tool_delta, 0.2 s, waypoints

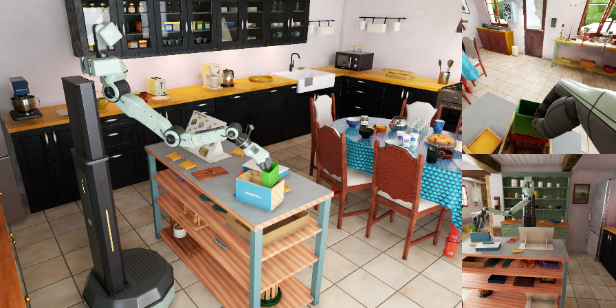R 180 776 1688, 32 87 38, 67 8 -74, 0, tips 19 48 148, 22 64 150, 8 53 77, -14 51 68. Base. Camera 1007, 0 39 92, 100 1 0

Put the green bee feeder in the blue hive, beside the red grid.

R502499500499497500500t501512496i502488496m500500500r500500500 B500500500
